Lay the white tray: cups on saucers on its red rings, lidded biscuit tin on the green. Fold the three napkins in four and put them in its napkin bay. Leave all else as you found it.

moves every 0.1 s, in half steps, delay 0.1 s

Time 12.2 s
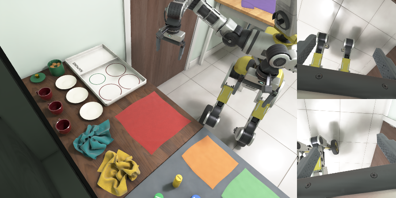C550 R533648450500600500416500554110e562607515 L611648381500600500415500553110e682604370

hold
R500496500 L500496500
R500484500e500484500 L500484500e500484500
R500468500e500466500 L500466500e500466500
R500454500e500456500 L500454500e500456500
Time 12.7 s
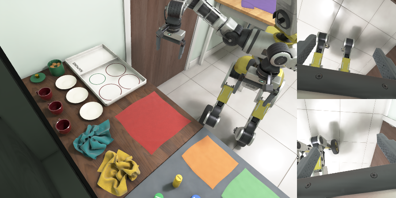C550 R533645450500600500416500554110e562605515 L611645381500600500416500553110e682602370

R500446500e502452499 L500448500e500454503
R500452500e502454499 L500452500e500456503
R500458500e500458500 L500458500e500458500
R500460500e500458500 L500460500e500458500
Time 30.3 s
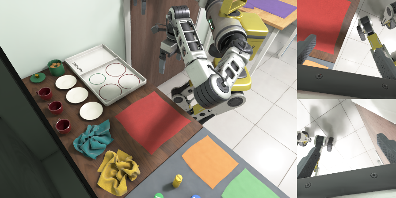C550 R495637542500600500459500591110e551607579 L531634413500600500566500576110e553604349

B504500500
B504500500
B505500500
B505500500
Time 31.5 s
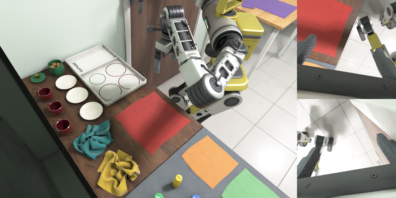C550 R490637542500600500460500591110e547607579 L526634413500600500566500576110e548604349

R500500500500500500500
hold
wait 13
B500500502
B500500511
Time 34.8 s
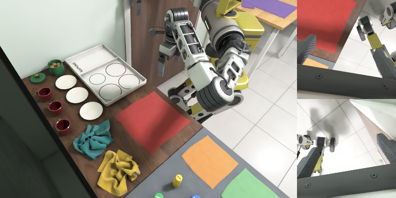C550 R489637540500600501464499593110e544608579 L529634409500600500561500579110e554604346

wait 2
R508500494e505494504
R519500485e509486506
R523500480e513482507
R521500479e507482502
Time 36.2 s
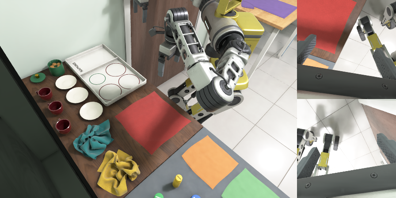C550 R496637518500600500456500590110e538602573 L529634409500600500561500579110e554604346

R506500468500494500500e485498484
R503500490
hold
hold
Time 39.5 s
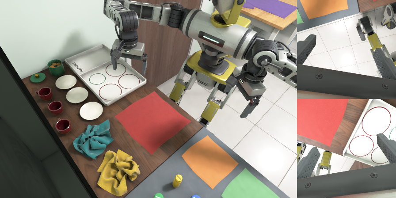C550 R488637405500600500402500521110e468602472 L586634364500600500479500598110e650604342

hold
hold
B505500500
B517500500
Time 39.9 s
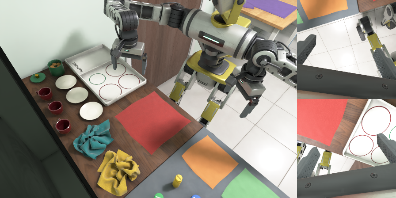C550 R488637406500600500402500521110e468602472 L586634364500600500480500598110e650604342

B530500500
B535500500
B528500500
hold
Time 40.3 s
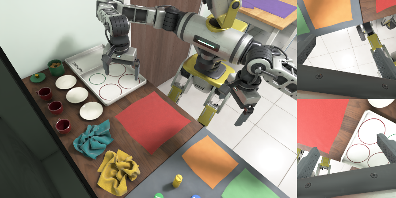C550 R480637396500600500402500521110e461602464 L578634354500600500480500598110e643604334

hold
hold
hold
hold
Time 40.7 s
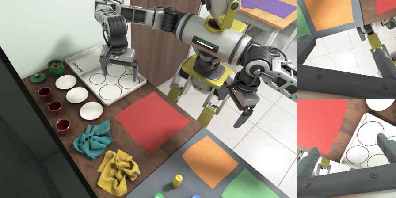C550 R479637395500600500402500521110e459602462 L577634353500600500480500598110e641604331

hold
R497500500
R482506499
R466512498
R452518496
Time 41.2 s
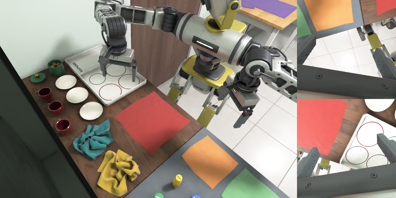C550 R478637395500600500402500521110e459602462 L577634353500600500480500598110e641604332

R445524494
R441532495
R438536495
R437542493500502500500
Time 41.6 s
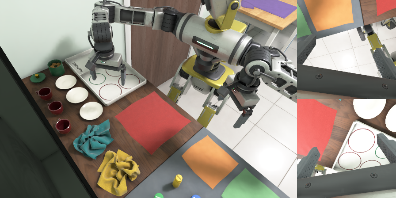C550 R466642394500600500402500521110e458605464 L577634353500600500480500598110e641604332

R441546492
R447552493
R451554492
R458554494498502501500
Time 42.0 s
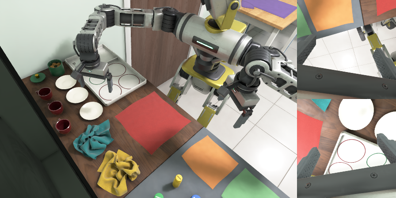C550 R453653392500600501402500522110e458609463 L577634353500600500480500598110e641604332

R466552496
R472546496e502512496
R479538496e501508494
R490522497
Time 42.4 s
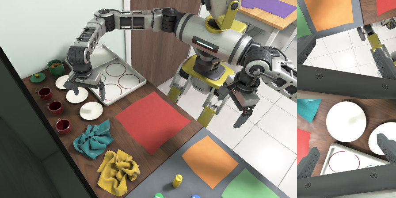C550 R445664391500600500403500522110e458614462 L577634353500600500480500598110e641604332

hold
hold
hold
R500510493
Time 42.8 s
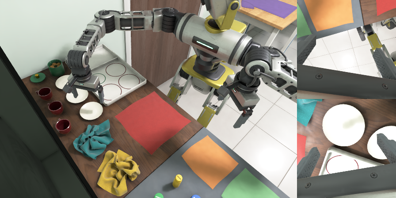C550 R444667391500600500403500522110e458614462 L577634353500600500480500598110e641604332

R500522487
R502532486
R501536489
R500540490
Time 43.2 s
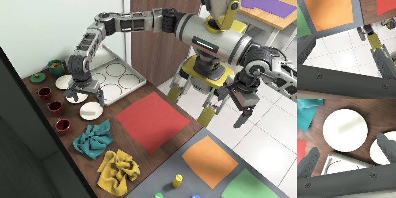C550 R444672388500600500403500522110e458616460 L577634353500600500480500598110e641604332

R500540493
R500534497
R500528500
R500516500
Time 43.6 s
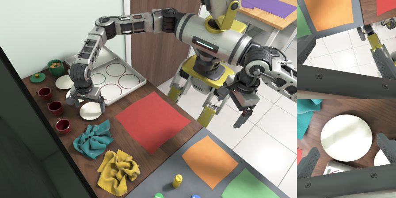C550 R444680387500600500403500522110e459620458 L577634353500600500480500598110e641604332

hold
hold
R500506500
R500512500
R500516500
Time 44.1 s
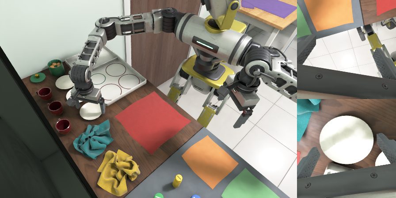C550 R444682387500600500403500522110e459621458 L577634353500600500480500598110e641604332

R500518500
R499516498
R499512498
R500508500
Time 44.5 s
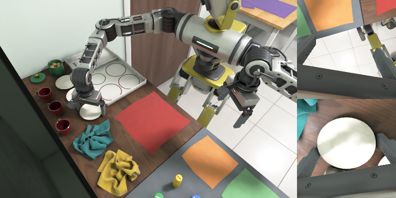C550 R444685387500600500403500522110e459622457 L577634353500600500480500598110e641604332

hold
hold
R500500500500500500496
hold
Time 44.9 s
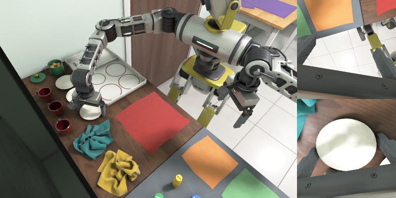C550 R444686387500600500403500522110e459623457 L577634353500600500480500598110e641604332

R500500500500500500496
hold
R500500500500500500496
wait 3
R500488500
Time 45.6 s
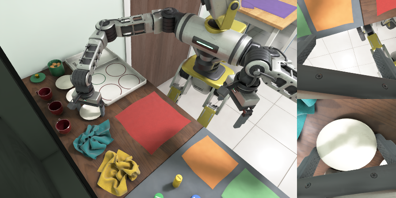C550 R444686387500600500403500522103e459623457 L577634353500600500480500598110e641604332

R500476500
R500468500e498480504
R500468500
R504468505500498500500
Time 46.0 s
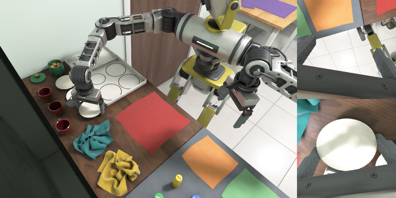C550 R444681387500600500403500522103e459621458 L577634353500600500480500598110e641604332

R507466512500496500500
R514468525500494500500
R521472537500494500500
R525478546500494500500
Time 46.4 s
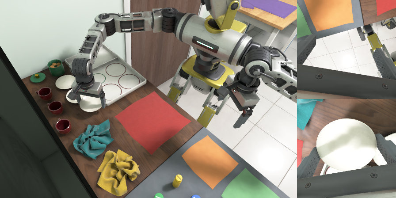C550 R447674391500600500402500519103e458618461 L577634353500600500480500598110e641604332

R530484553502492499500
R533490556502492499500
R534494557500492500500
R532500558500492500500
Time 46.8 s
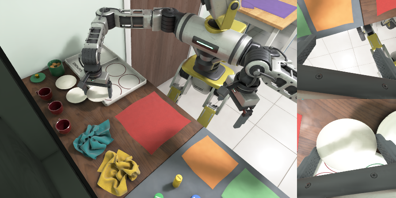C550 R453671403499600500401499514103e457617473 L577634353500600500480500598110e641604332

R531504557502492499500
R529508551500494497500e508494550
R527512545500494497500
R521518534500494500500
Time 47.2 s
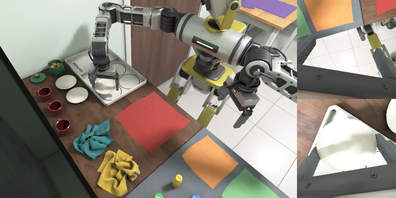C550 R459673415500600500400500508103e459616486 L577634353500600500480500598110e641604332

R514524525500494500500
R507516512
hold
hold
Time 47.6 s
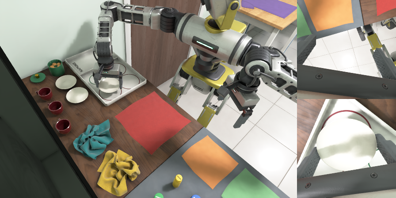C550 R462676419500600500400500505103e460617491 L577634353500600500480500598110e641604332

R499508498
R500516500
R500522500
R500524500
R500524500
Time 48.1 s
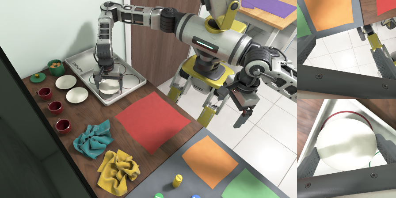C550 R462679419500600500400500505103e460618491 L577634353500600500480500598110e641604332

R500520500
R500514500
R500508500
R500506500
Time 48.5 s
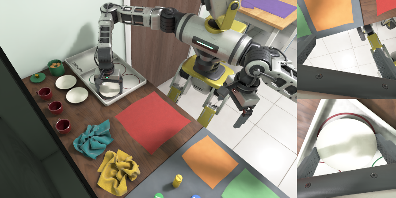C550 R462684419500600500400500505103e460619491 L577634353500600500480500598110e641604332

R500506500
R500504500
hold
hold
R500502500500500500510
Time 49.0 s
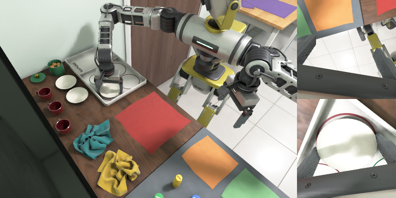C550 R462685419500600500400500505103e460619491 L577634353500600500480500598110e641604332

hold
hold
hold
R500494500
R500484500
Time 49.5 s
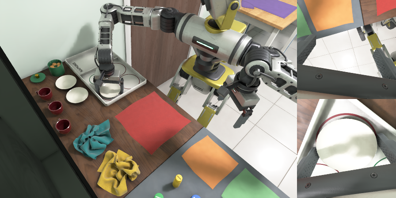C550 R462685419500600500400500505110e460619491 L577634353500600500480500598110e641604332

R500474500
R500472500
R500480500
R500490500
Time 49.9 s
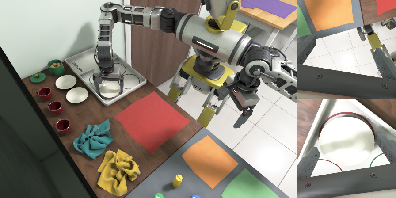C550 R462680419500600500400500505110e460618491 L577634353500600500480500598110e641604332

hold
hold
hold
R494486499
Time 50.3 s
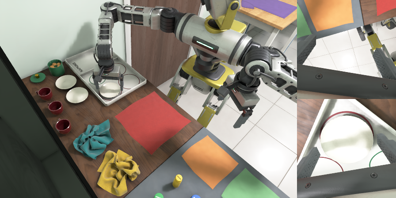C550 R462679419500600500400500505110e460618491 L577634353500600500480500598110e641604332

R486472498500502500500
R474466495
R463470491500502500500
R450476488
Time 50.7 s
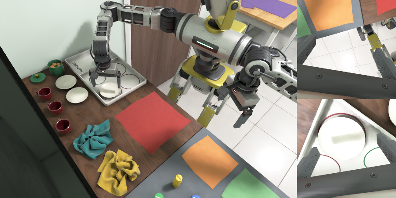C550 R458673418500600500400500506110e460617491 L577634353500600500480500598110e641604332

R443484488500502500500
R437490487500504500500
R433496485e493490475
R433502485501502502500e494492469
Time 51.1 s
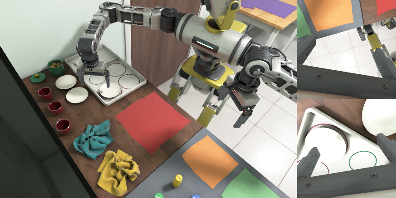C550 R445670415501600500400501508110e459616487 L577634353500600500480500598110e641604332

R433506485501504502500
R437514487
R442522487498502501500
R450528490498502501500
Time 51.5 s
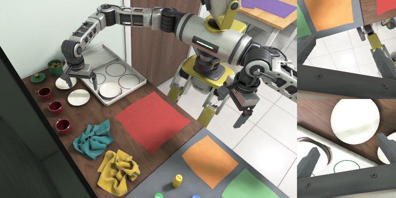C550 R431672412500600500401500510110e458616480 L577634353500600500480500598110e641604332

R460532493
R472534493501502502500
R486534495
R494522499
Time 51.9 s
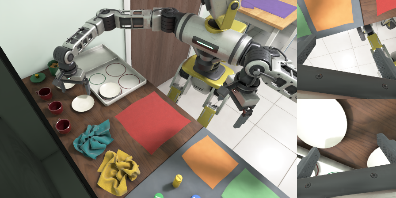C550 R423679410500600500401500512110e457618474 L577634353500600500480500598110e641604332

hold
hold
hold
R509496488
R519492475
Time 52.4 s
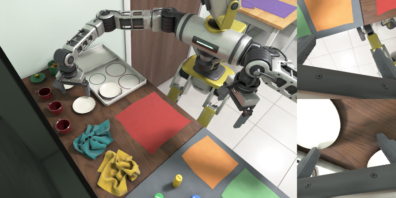C550 R423681410500600500401500512110e457619473 L577634353500600500480500598110e641604332

R526490465
R528494464
R530500460
R528504461
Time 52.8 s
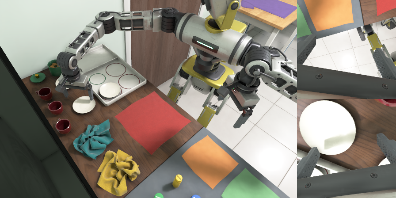C550 R429680403500600500401500512110e457619469 L577634353500600500480500598110e641604332

R526506465
R522508473e502498483
R512506486
R504502495
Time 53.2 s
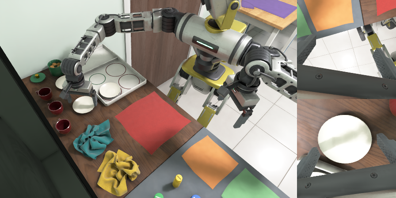C550 R434681396500600500401500512110e458620464 L577634353500600500480500598110e641604332

hold
hold
R500504500
R500510500
R500516500
